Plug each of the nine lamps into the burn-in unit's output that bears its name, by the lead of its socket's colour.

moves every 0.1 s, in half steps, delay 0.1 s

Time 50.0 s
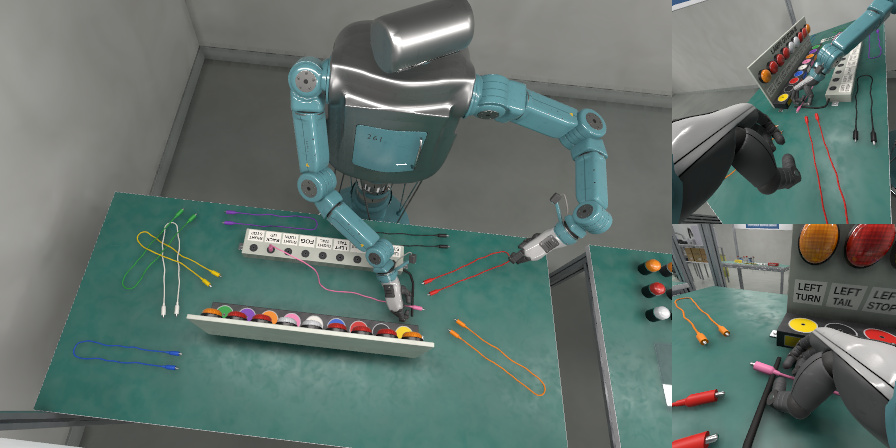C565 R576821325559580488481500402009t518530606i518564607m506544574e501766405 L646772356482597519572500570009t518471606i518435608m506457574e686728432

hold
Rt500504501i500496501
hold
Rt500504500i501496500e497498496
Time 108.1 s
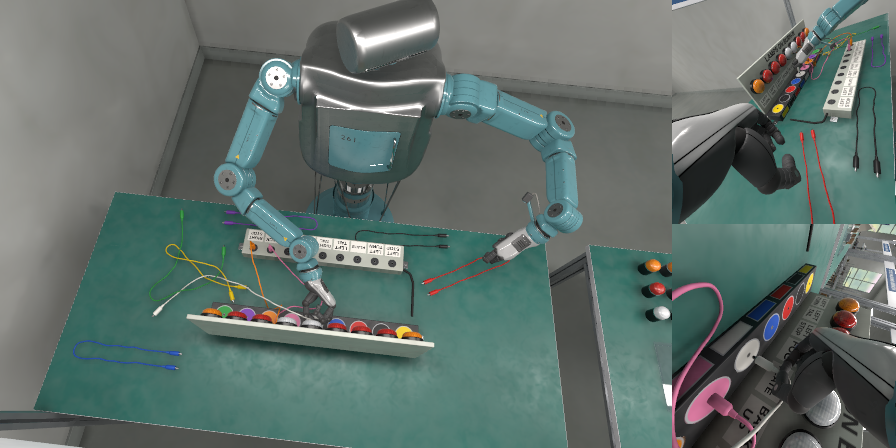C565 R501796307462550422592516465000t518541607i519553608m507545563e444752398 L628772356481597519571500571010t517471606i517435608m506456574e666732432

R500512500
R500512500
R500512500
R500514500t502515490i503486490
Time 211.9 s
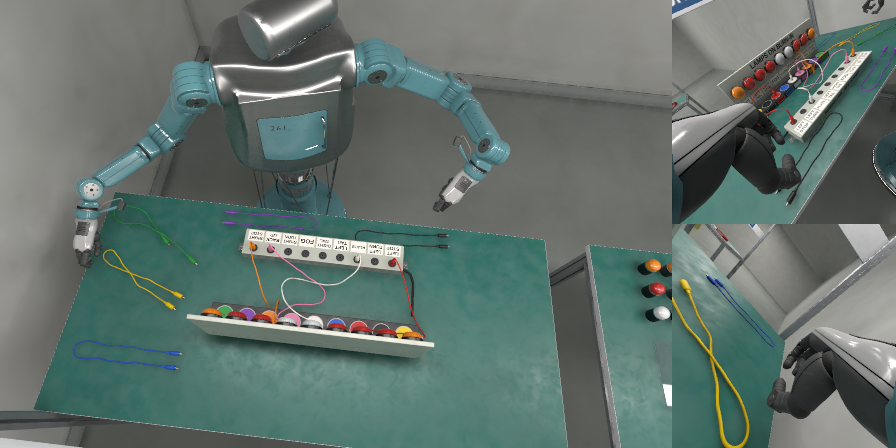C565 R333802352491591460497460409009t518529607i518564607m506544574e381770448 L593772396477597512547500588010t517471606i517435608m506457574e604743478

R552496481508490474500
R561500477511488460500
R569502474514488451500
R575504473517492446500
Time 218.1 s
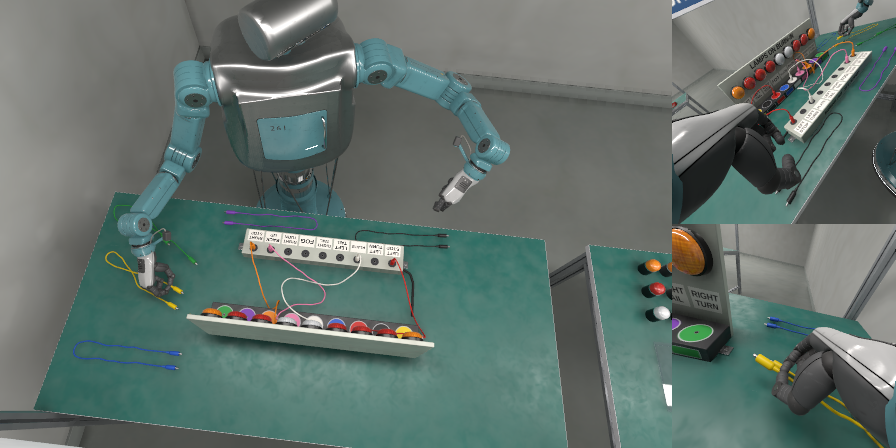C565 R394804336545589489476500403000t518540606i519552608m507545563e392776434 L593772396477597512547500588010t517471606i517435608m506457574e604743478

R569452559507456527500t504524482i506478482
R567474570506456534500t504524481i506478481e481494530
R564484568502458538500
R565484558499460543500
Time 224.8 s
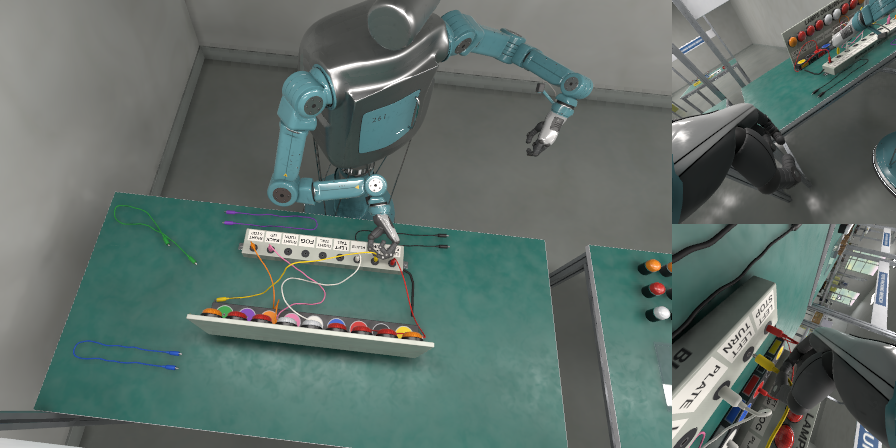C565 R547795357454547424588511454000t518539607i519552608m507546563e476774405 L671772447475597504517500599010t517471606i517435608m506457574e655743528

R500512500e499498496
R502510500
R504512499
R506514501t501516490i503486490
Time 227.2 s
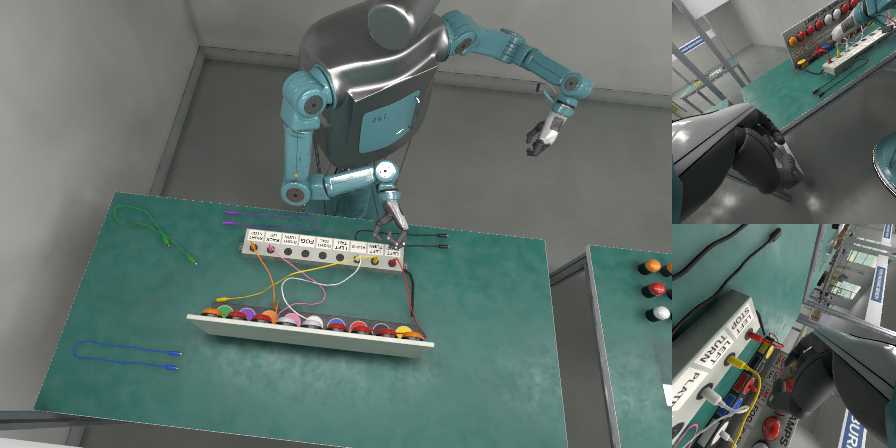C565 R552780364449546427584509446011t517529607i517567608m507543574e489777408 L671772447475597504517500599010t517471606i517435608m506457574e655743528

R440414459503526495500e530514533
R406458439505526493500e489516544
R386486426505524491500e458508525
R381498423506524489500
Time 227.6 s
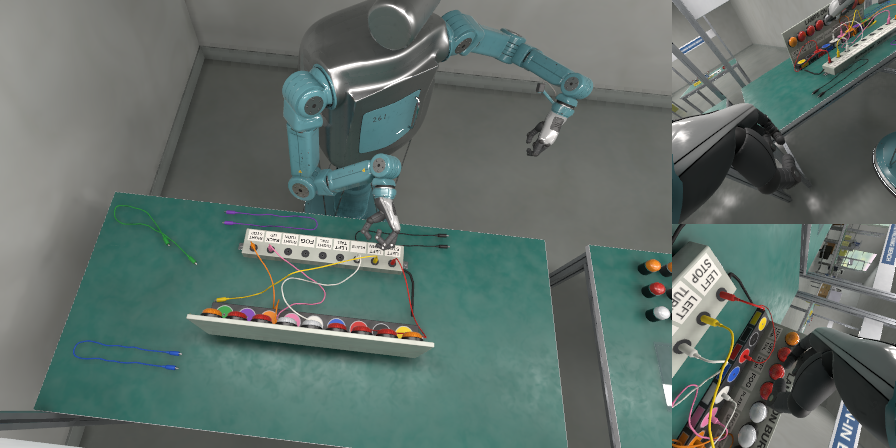C565 R535768354439552440573507432010t517529606i517564608m507543574e490779414 L671772447475597504517500599010t517471606i517435608m506457574e655743528

R381500421508522486500
R382500425511522482500
R379498433513520480500
R375500444516518477500
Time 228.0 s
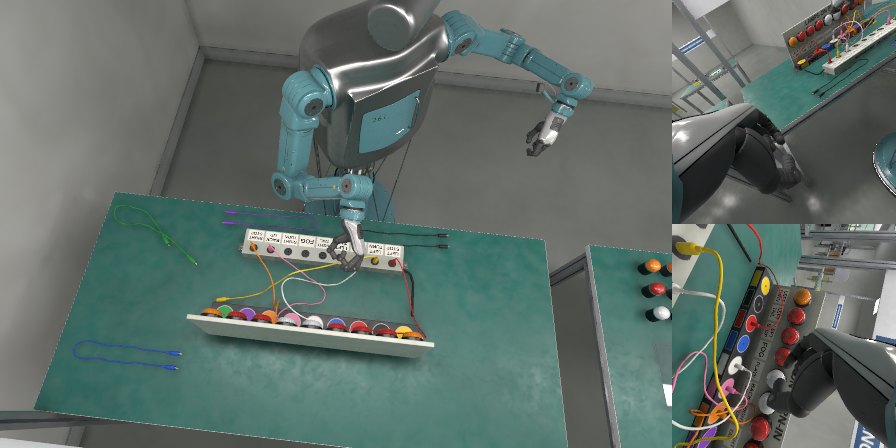C565 R510768339438564454563505422010t517529606i518564608m507543574e477777412 L671772447474597504516500599010t517471606i517435608m506457574e655743528

R369500457516516473500
R365500472517516469500e431480510
R364498487519514468500
R363498495519512466500
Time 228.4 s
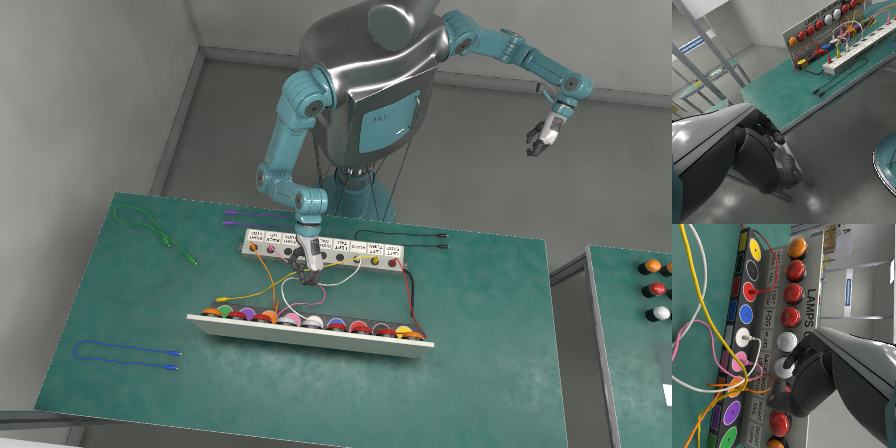C565 R482769333449581470555503416010t517529606i518564608m507543574e464773413 L671772447475597504516500599010t517471606i517435608m506457574e655743528

R364500499518508464500
R364502501518508464500
R368510502520506464500
R383524502520504464500e476480488
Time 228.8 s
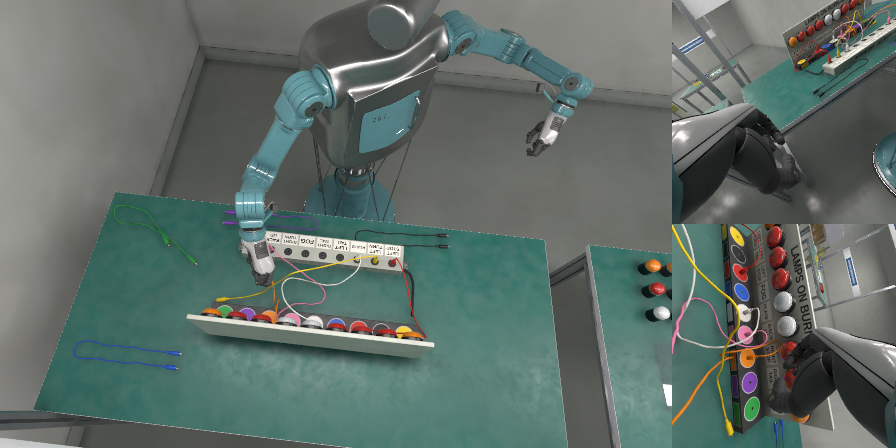C565 R455770334471594485551501414010t517529606i518564608m507543574e456769414 L671772447474597504516500599010t517471606i517435608m506457574e655743528

R425554501517502467500
R471582499514502473500
R498578500509502482500
R502554500505502491500
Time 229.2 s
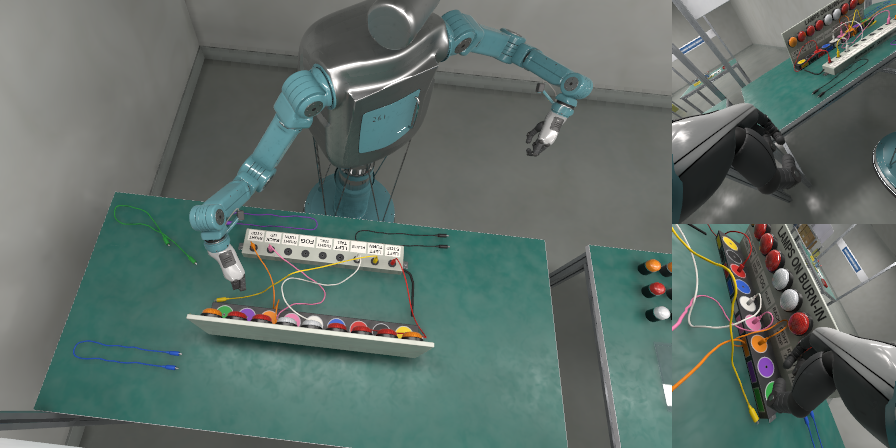C565 R446784334491599495550500413010t517529606i518564608m507543574e456769415 L671772447475597504516500599010t517471606i517435608m506457574e655743528

R502530500
R502516500
R500506500500500500500
R500502500
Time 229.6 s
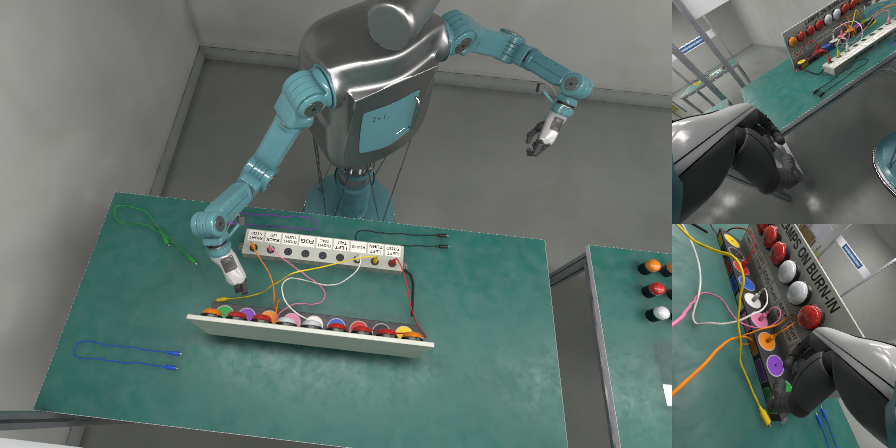C565 R446788334492600496549500413010t517529606i518564608m507543574e457770416 L671772447475597504517500599010t517471606i517435608m506457574e655743528

hold
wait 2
R512522498492492501500
R522546498482482503500
R526558500478478504500
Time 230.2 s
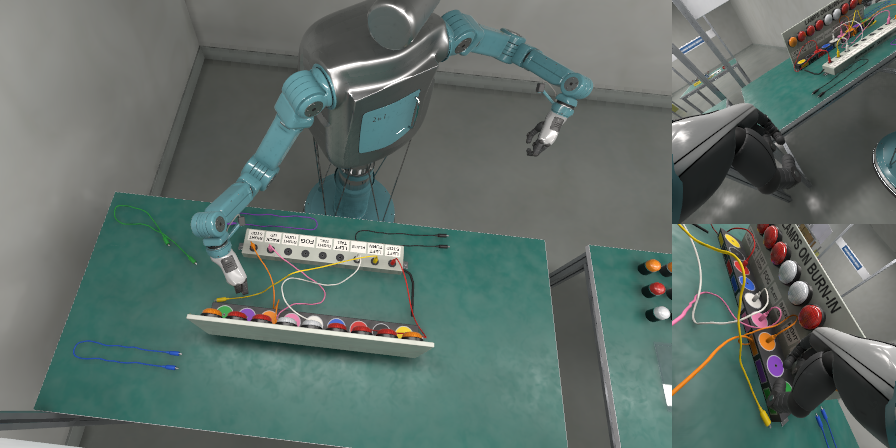C565 R448791334492599492553497415010t517529606i518564608m507543574e459772419 L671772447475597504517500599010t517471606i517435608m506457574e655743528

R526558498476480504500
R528558497477480506500
R526556498479482506500e531518525
R517552493487488504500
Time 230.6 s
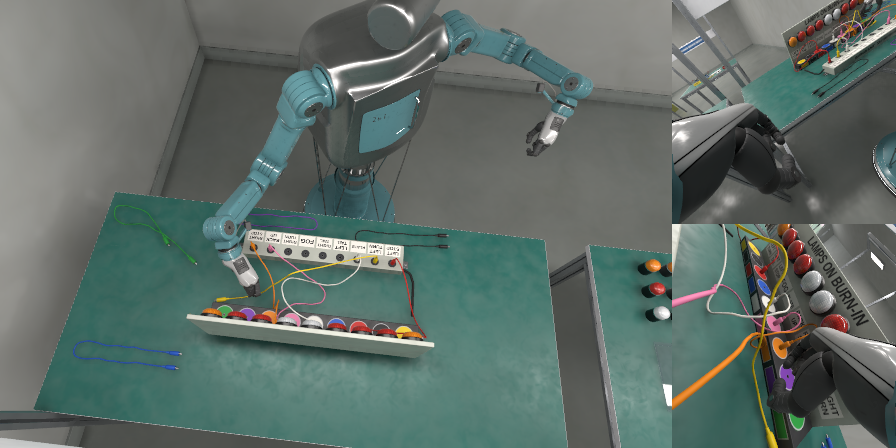C565 R453803333491596474565486426010t517529606i518564608m507543574e465776426 L671772447475597504517500599010t517471606i517435608m506457574e655743528

R506548489
R501542492
R499534494
R499526496
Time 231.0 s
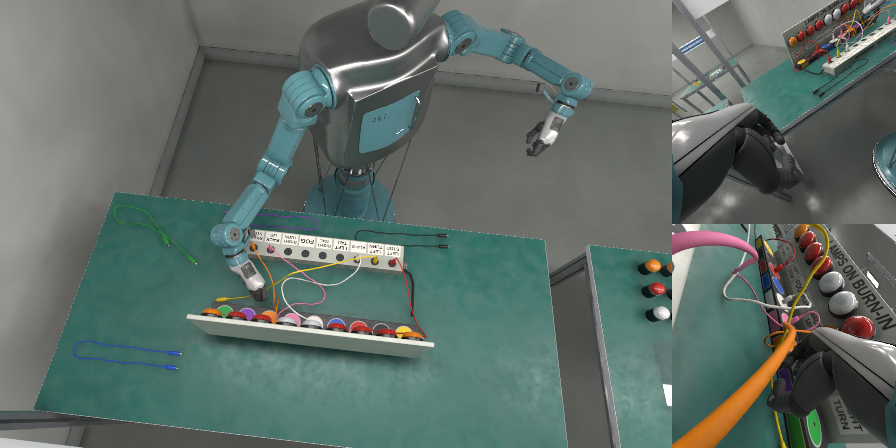C565 R455813331491595470568484429010t517529606i518564608m507543574e467777425 L671772447475597504517500599010t517471606i517435608m506457574e655743528

R500520498
R500516498
R500512500
hold
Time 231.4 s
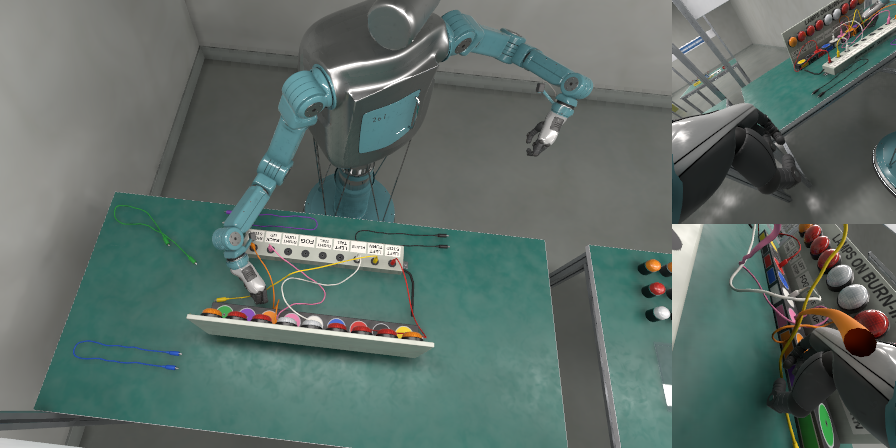C565 R455817330491595470568484429010t517529606i518564608m507543574e468777425 L671772447475597504517500599010t517471606i517435608m506457574e655743528

hold
hold
Rt500503500i501495500
hold
Rt500503500i501495500
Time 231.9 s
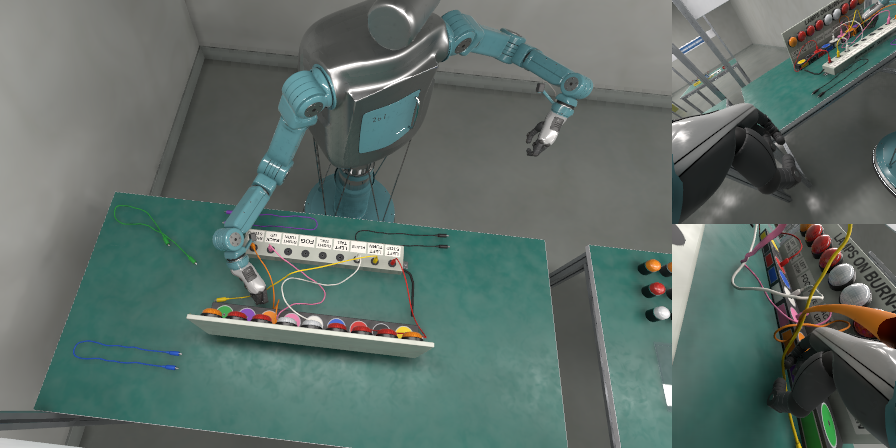C565 R455817330491595470568484429006t517531607i518561608m507543574e468777425 L671772447475597504517500599010t517471606i517435608m506457574e655743528

Rt500503500i500495500
Rt500503500i500495500
Rt500503500i500495500
Rt500503500i501495500
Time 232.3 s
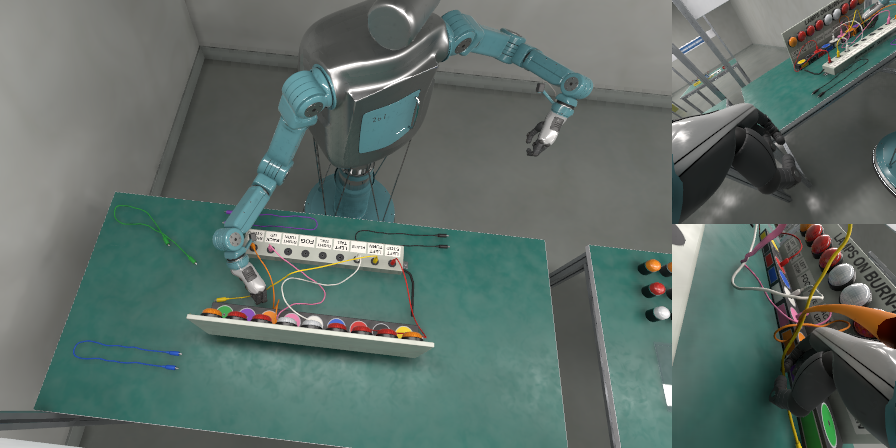C565 R455817330491595470568484428000t517535607i519555608m507543574e468777425 L671772447475597504517500599010t517471606i517435608m506457574e655743528

Rt500503500i501495499
Rt500503500i501495499
Rt500504499i500495498
Rt500505499
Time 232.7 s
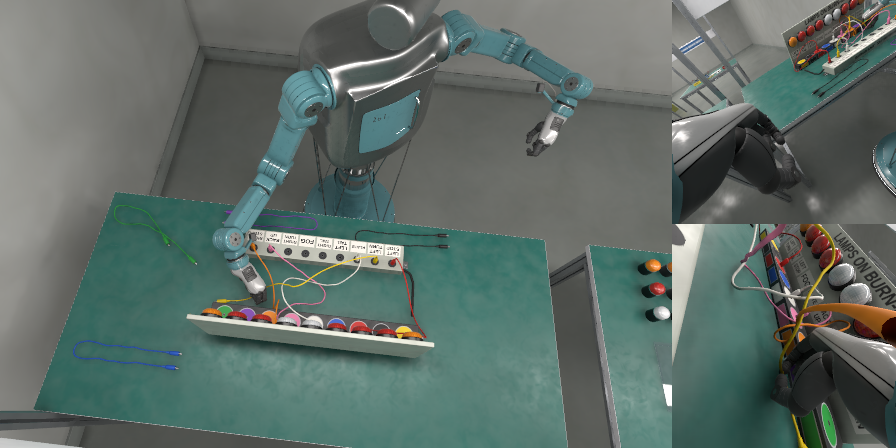C565 R455817330491595470568484428000t517536607i519552609m507543574e468777425 L671772447475597504517500599010t517471606i517435608m506457574e655743528

Rt500501499i500499499
Rt501503498i501497498
Rt501505496i501494496m500500497
Rt501507496i501493496
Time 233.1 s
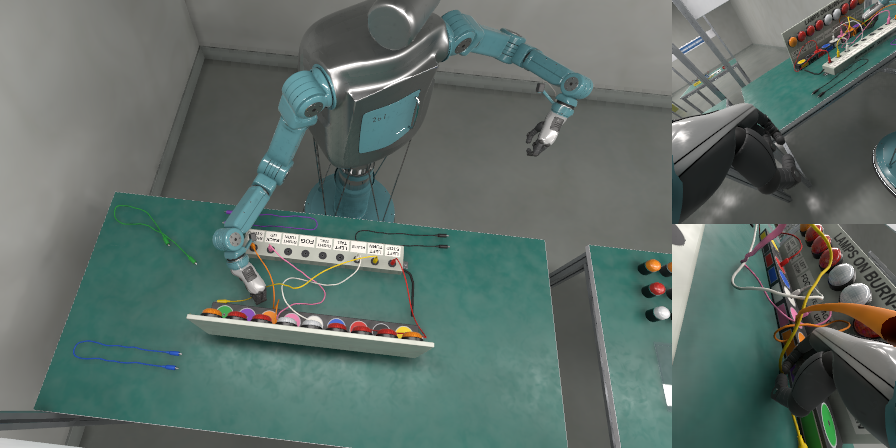C565 R455817330491595470568484428000t518537607i519551608m507544573e468777425 L671772447475597504517500599010t517471606i517435608m506457574e655743528

Rm500500497
Rm500500497
Rm500500497
Rm500500497
Rm500500497
Rm500500497
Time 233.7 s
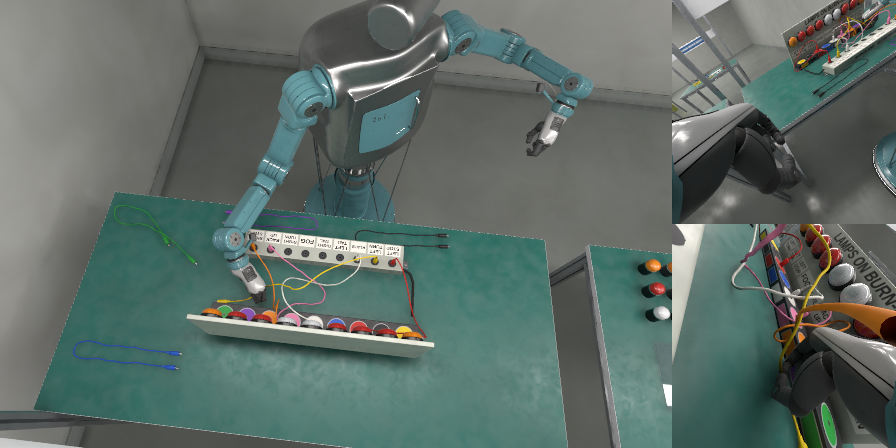C565 R455817330491595470568484428000t518537606i519550607m507544567e468777425 L671772447475597504517500599010t517471606i517435608m506457574e655743528

Rm500500497
R498488500m500500497
R496464503
R491434506m500501498e487496498
R487404508
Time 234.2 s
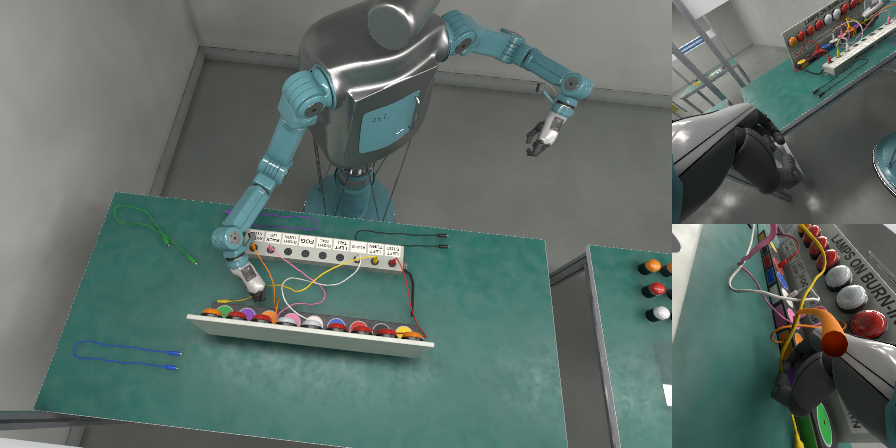C565 R454813331491595470568484428000t518537606i519550607m507544564e466777425 L671772447475597504517500599010t517471606i517435608m506457574e655743528

R486382513
R487374516502498498500
R495370517502496498500e461476476
R509370515502494500500e464472466
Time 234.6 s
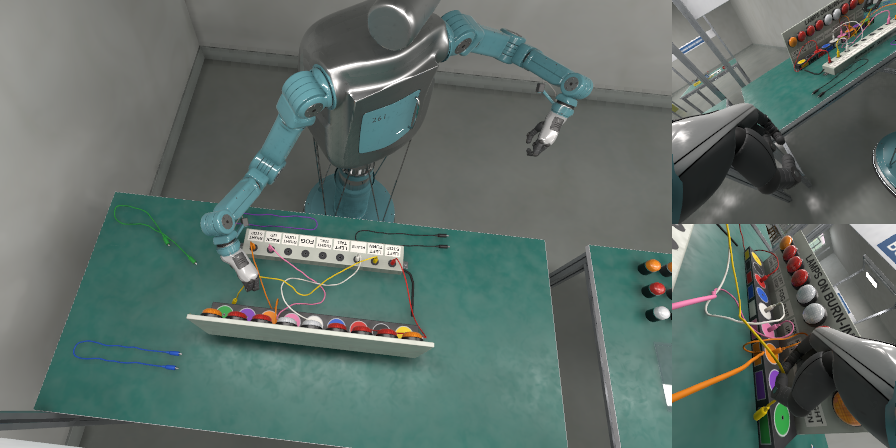C565 R451788334492595470568484429000t518537606i519550607m507545563e458773423 L671772447475597504517500599010t517471606i517435608m506457574e655743528

R530374511502492502500e466470455
R550380506504492501500
R575396501504490499500e463460451
R599418497504490499500e468458455
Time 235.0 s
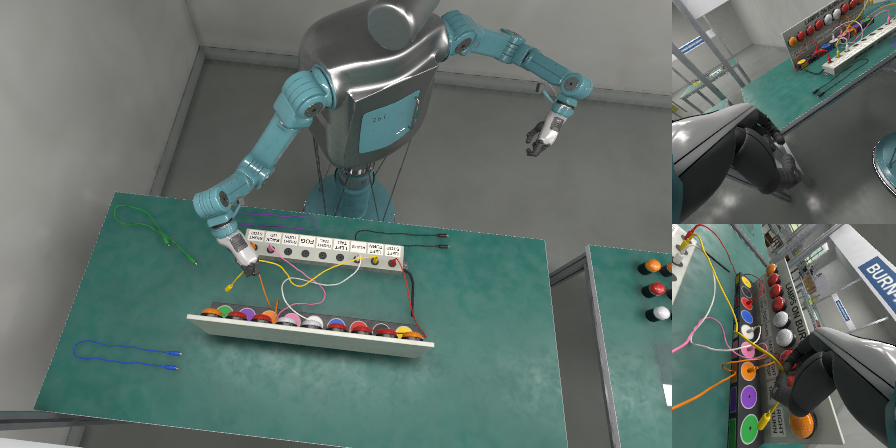C565 R459762336492596472572486432000t518537606i519550607m507545563e451766413 L671772447475597504516500599010t517471606i517435608m506457574e655743528

R617444494504490499500
R627462493504490499500
R632474492504488499500
R634484491504488499500
